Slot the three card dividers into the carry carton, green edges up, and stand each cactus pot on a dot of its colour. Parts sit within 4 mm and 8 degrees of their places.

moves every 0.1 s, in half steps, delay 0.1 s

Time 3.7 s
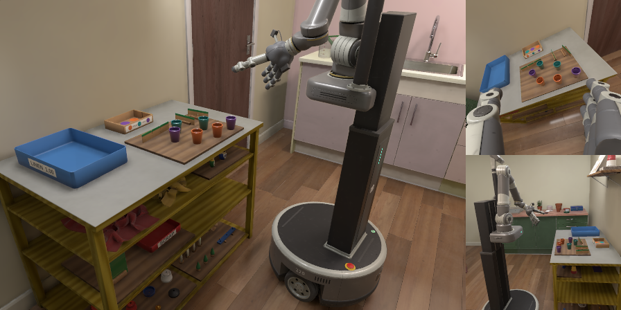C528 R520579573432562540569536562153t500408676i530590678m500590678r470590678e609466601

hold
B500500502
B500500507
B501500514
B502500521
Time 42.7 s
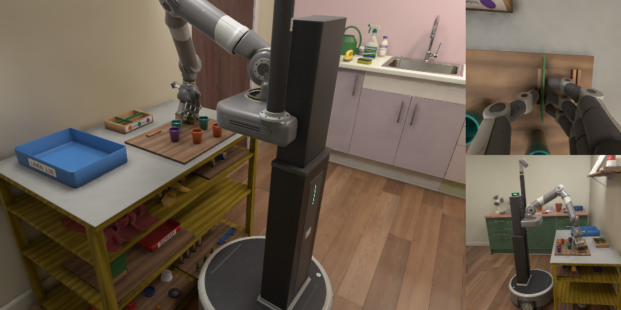C528 R444651647489597521555488582012t500481676i530516678m500516678r470514679e451514563

Rt500505500i500495500m500495500r500494500
Rt500505500i500494500m500495500r500494500
Rt500505500i500494500m500495500
Rt500501500i500498500m500498500r500498499
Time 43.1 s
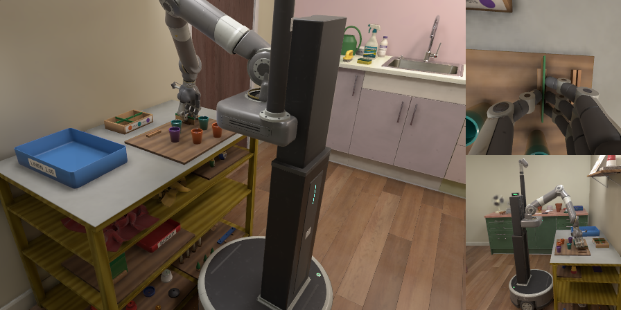C528 R444651647489597521555488582001t500486676i530510679m500510678r470509679e451513563

R500496500t500505498i500498499m500499499r500496498
R500482500t500510495i500496497m500497498r500493497
R499460498t500513493i500494496m500494497r500492496
R496434499i500495497
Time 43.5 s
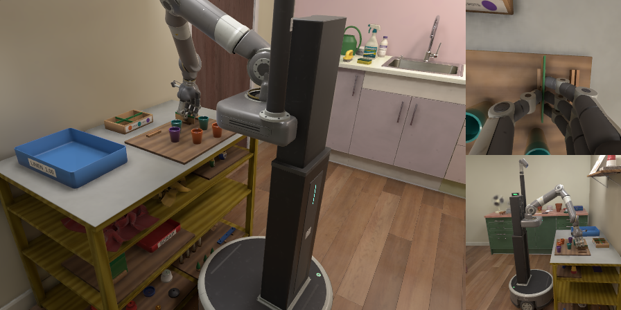C528 R444647647488597521555488582000t500487675i530510678m500509677r470508678e452511561

R487418500t500512495i500493498r500491497e507468459
R458428502r500492497
R424448501499498498500
R403474501
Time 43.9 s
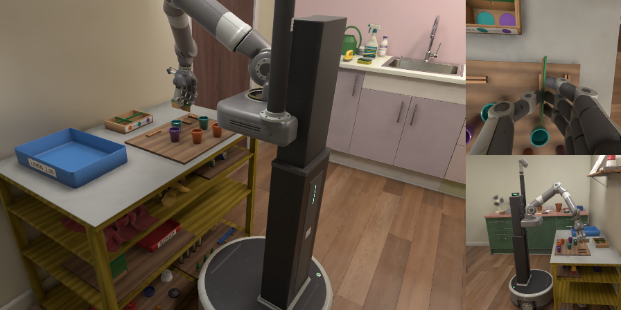C528 R435631647488597521555488583000t500487675i530509678m500509677r470507678e452507552

R397492501500498500500
R396500504
R395502502500498500500
R394502500
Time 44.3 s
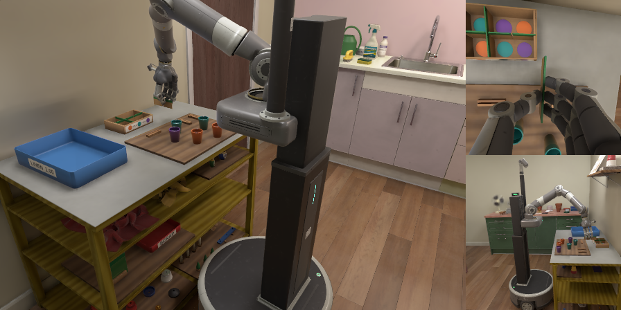C528 R411630647489597521554488584000t500487675i530509678m500509677r470507678e445517550

R395502502501498502500
R398506503501496502500e476558510
R401514502e478564516
R416530501e484562520
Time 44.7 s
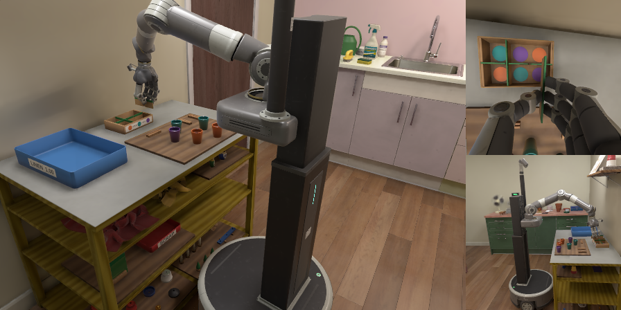C528 R388632647489597520552488584000t500487675i530509678m500509677r470507678e440531552

R437540502501498502500e489556523
R465536503e494538515
R488528502e496522506
R498516501
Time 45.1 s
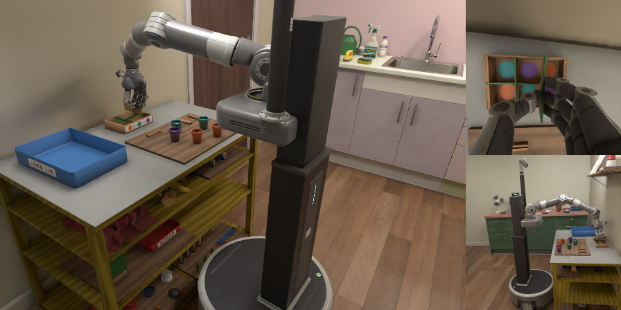C528 R379640648489597520552488585000t500487675i530509678m500509677r470507678e438540555

hold
R501500502501500502500
hold
hold
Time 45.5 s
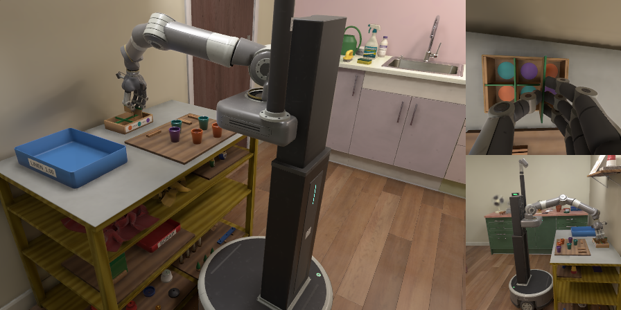C528 R379641648488597521552488585000t500487675i530509678m500509677r470507678e438541555

R500502500499496496500
R499506503499492492500
R499508504499496490500
R499508503497500492500
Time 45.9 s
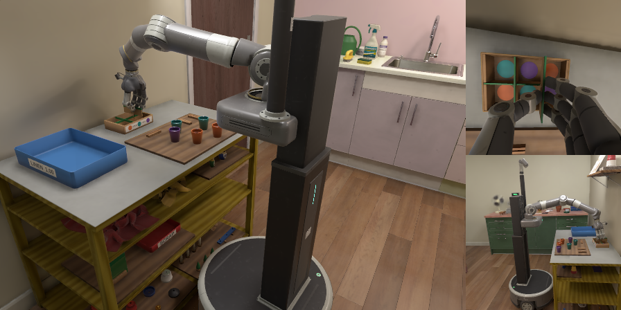C528 R379642648492598519548487587000t500487675i530509678m500509677r470507678e438544558

R496506501
R498504501
R500506500501498504500
R502508499504498507500i500493497m500496499
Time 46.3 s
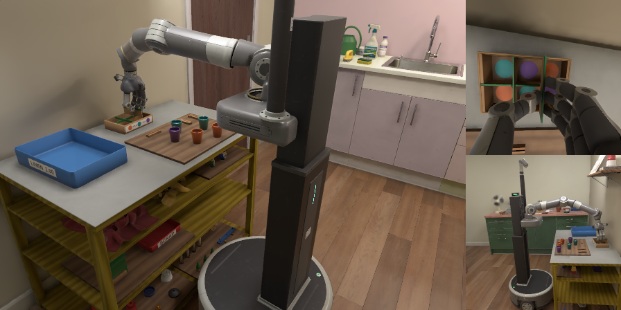C528 R378643648493598519548487587000t500487675i530509678m500509677r470507678e438545559

R504510499504500507500
R503516497504502505500
R502522499501500504500
R502524499501500502500
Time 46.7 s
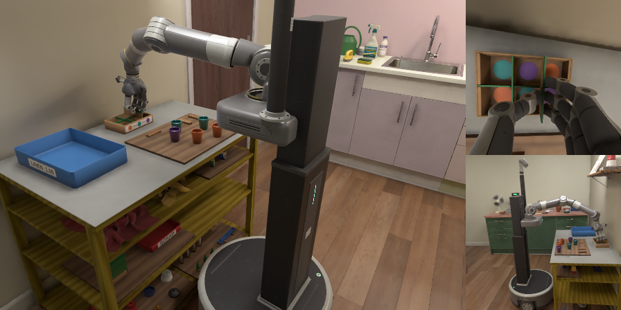C528 R379646648488597522548487586000t500487675i530509678m500509678r470507678e437544556

R502528499
R502528499
R502526499
R500522500
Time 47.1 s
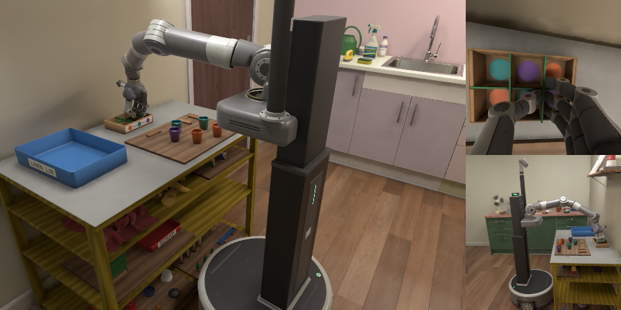C528 R379651648488597522549486586000t500487675i530509678m500509678r470507678e437546557

R500518500
R500514500
hold
hold
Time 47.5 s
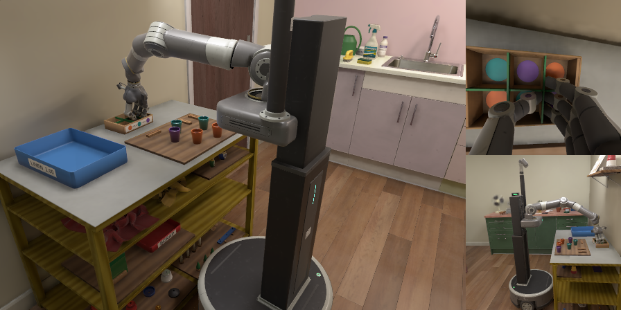C528 R379654648488597522549486586000t500487675i530509678m500509678r470507678e437548557

R500504500t500510496i500495498m500497499r500494498
Rt500503499i500498500m500499500r500498500
R502502499t500499500i500501500m500501500r500501500
R502500499t500498500i500502500m500502500r500502500
Rt500497500i500503500m500503500r500503500
R500496500t500496500i500504500m500505500r500504500
R502486499t500487500i500512500m500513500r500515499
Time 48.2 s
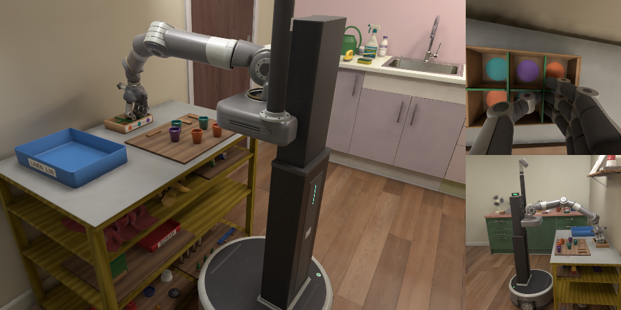C528 R379654648488597522549486586004t500484676i530512678m500511678r470510679e437547557

R505472496t500489500i500513500m500513500r500515499
R508456493
R511446494
R509446495m500502500
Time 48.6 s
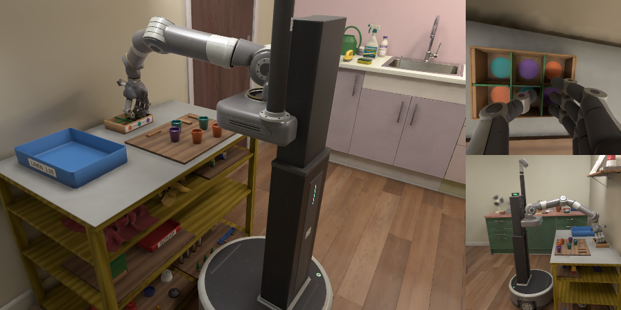C528 R380646647488597522549487586027t500474676i530524678m500524678r470524678e437540554

R509454495t500499500
R507466496e502482487
R504476499
R501490497
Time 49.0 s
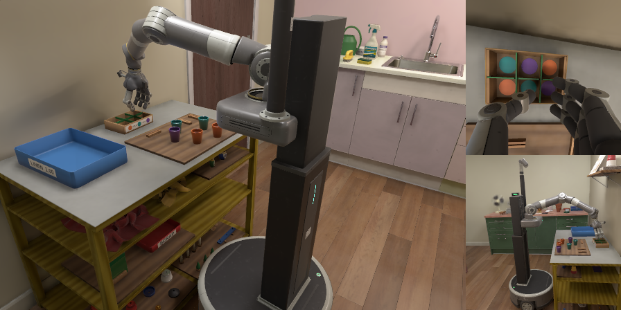C528 R382637646488597522549486586030t500473676i530525678m500525678r470525678e438535552

hold
R500500500
hold
Rt500499500i500501500m500501500r500501501
Rt500490503i500514503m500510503r500515504
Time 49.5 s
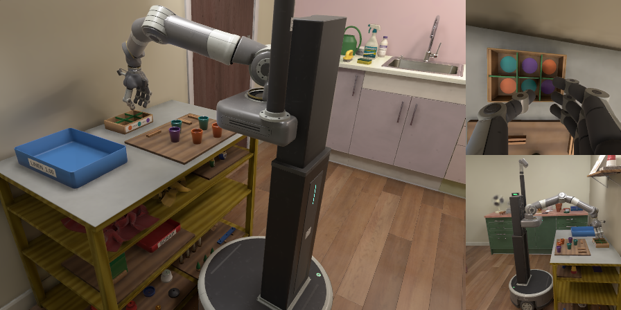C528 R382636646488597522549486586030t500472676i530526678m500525678r470526678e438535551

Rt500470507i500539506m500530506r500542505
Rt500450504i500571495m500548504r500574493
Rt500445497i500573483m500548498r500579477
Rt500462494i500550481m500537494r500556474
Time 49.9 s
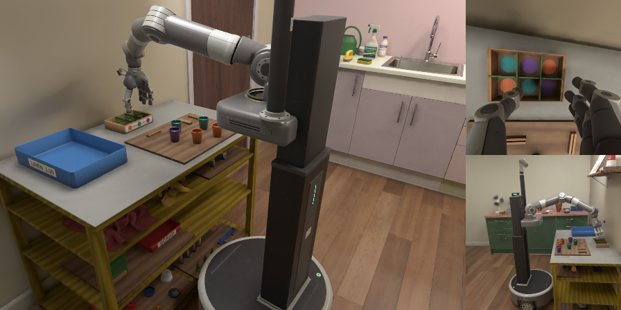C528 R382636646488597522549486586118t500429682i530592678m500570683r470596676e438535551

hold
Rt500489496i500516489
Rt500494498i500512490r500504497
R502496499t500501499m500497500r500503498
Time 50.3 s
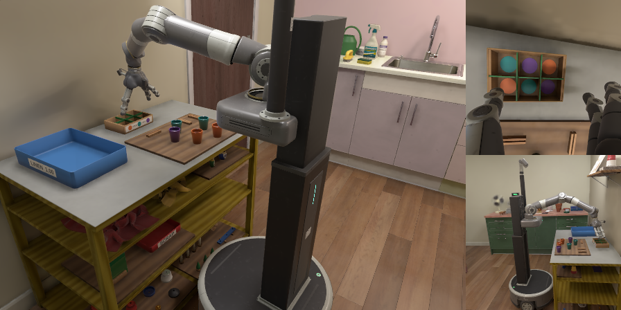C528 R382636646488597522549486586153t500408676i530620661m500590678r470623658e438535551

R510484499501502502500t500512500m500489500
R524472496501506502500m500489500
R551474489502516506500t500510499m500490499
R575484485503526509500t500508499m500490499
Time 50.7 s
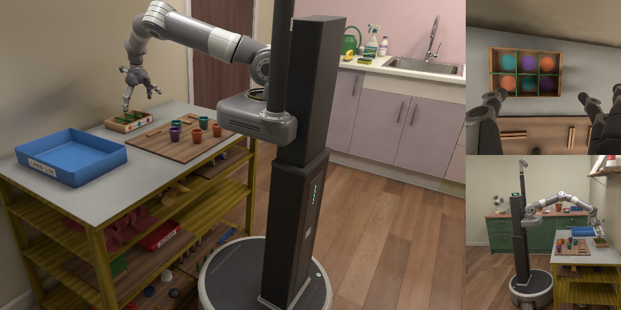C528 R388632645487596523555487583135t500420677i530624657m500577679r470625656e440528547

R588492480504532511500t500507499m500490499
R592498479505534513500t500506500m500489500e515454451
R593500481506534511500t500507500m500488500
R591500482508536510500t500507500m500487500
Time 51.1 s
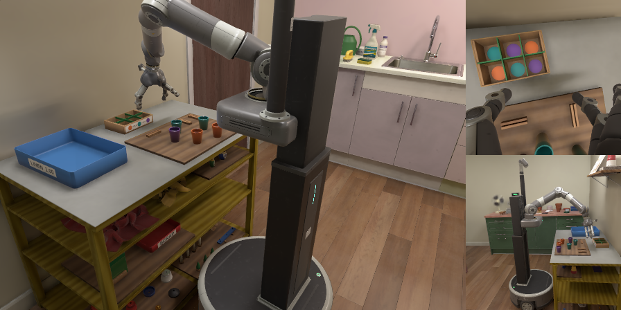C528 R408630641484594531575491566113t500427676i530625657m500564678r470625657e443517537

R590502480508536510500t500508500m500488500
R593502481509534508500t500508500m500488500
R591500482509534508500t500509500m500495500
R590500480509534508500t500509500m500495500e514480466
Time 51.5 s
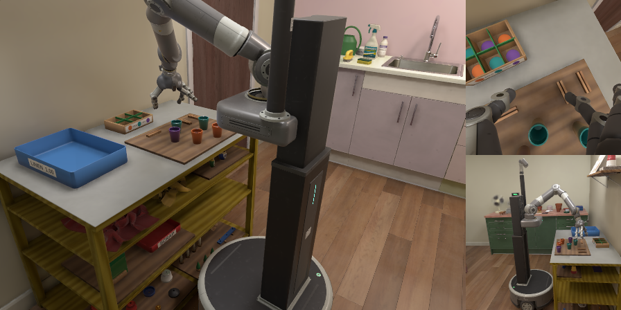C528 R429631636487590541590494542091t500436676i530625657m500550678r470625657e448509530

R590502480511534507500t500510499m500497500e509488465
R590502480513534506500t500510499e507494464
R590502480512534504500t500509500e500504462
R588506480512534504500t500501500i500499501m500493499r500498501e492520458
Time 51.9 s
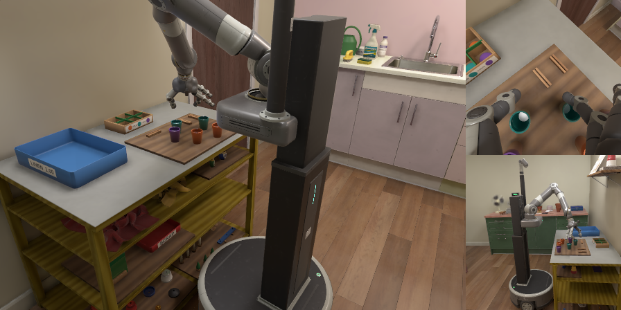C528 R450631632494586551599497517078t500447676i530625657m500548678r470625657e449507522

R579508484511530502500t500502500i500501500m500499500r500499500e486532458
R567512486509524501500t500504500i500499501m500495500r500499501
R548514492504514501500t500503500i500501500m500503500r500502499
R530516496502506499500
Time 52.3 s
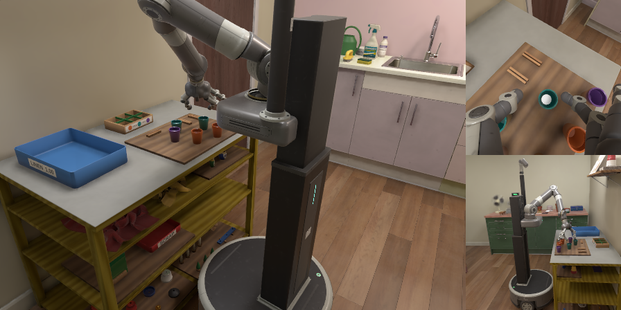C528 R465633629502582557600499499071t500450676i530625657m500544678r470625657e445515514

R512512498t500501500m500503500
Ri500499501
R500500500
hold
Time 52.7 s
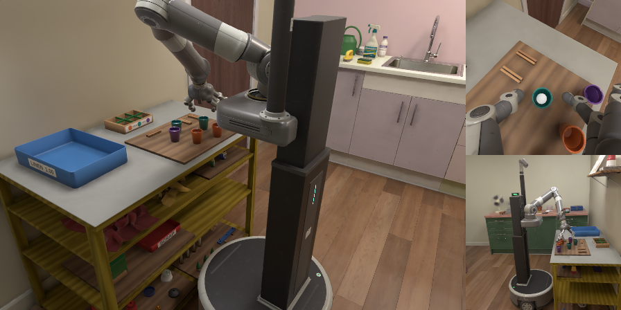C528 R466634629503582557600498498073t500450676i530624658m500547678r470625656e444518513

R500502500t500504500m500496500
R500514500t500512500m500488500
R500526500t500512500
R500538500t500512500m500488500
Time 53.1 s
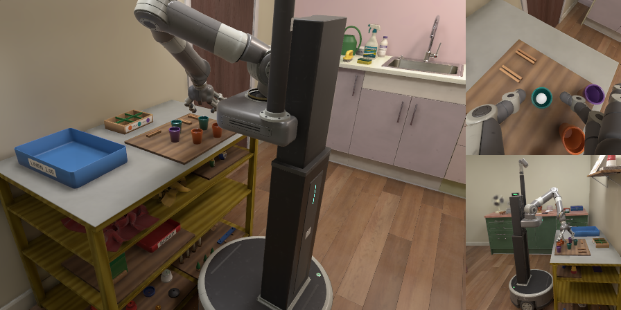C528 R466637629503582557600498498056t500458676i530624657m500538678r470625657e442522513

R499544498t500502500m500498500r500499501
R500536500t500505499i500498502m500493499r500497502
R500524500t500501500i500500499m500499500r500499500
Rt500504499i500499500m500495499r500499500
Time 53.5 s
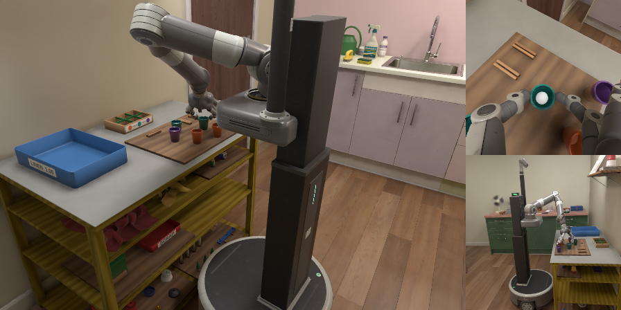C528 R466645629503582557600498498047t500463676i530623659m500533678r470622659e438532512

R500504500t500507499i500497503m500490498r500494505
Rt500510498i500494504m500487497
Rt500509498i500493505r500492506
R500498500i500492506r500492506
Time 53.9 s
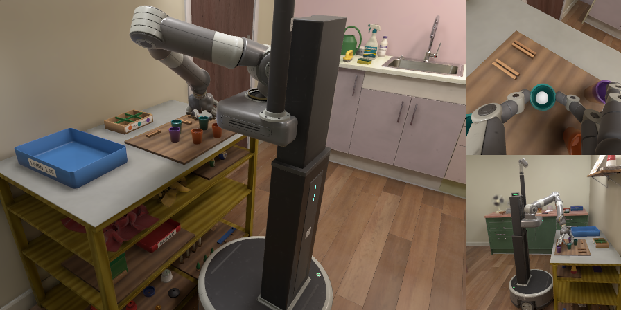C528 R466645629503582557600498498044t500464676i530615665m500532677r470617663e438533512

R500480500t500507499i500492505m500490498r500492505
R500458500t500506499i500492505m500492498r500492505
R496432499500496500500t500505499i500493505r500492505
R485414501500490500500i500493504m500493499r500492505
